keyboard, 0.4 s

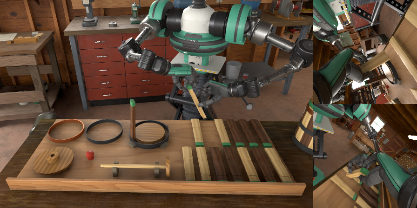R 127 433 854, 39 91 10, 88 -40 24, 26, tips 15 26 124, 24 68 125, 7 68 125, -10 40 66, -21 39 60. L 176 515 865, -87 45 -21, 24 1 -97, 29, tips 16 -26 124, 24 -69 125, 6 -69 125, -10 -43 56, -22 -42 51. Base. Camera 1440, 0 52 86, 100 1 0

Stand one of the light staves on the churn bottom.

R> x16 thumb 0 11 1 index -2 -6 0 middle -3 -7 1 L> x15
